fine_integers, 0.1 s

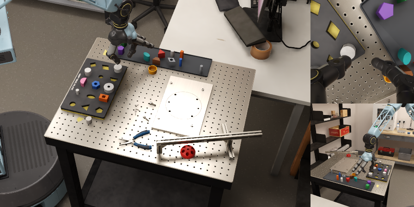R 610 -164 962, 3 1 -100, 95 32 3, 37, tips 0 -33 176, 30 123 159, 0 28 178, -30 125 157. Base. Camera 282 -1594 2383, 20 61 -76, 95 -30 1
61004,-16388,96160,18150,25372,407,3736,0,-3281,17568,3034,12304,15856,0,2785,17828,-3034,12468,15706,0,0,0

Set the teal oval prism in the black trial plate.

66603,-14854,96246,17259,25998,418,3092,0,-2781,17568,3034,12505,15715,0,2567,17829,-3034,12468,15723,0,-4,-3
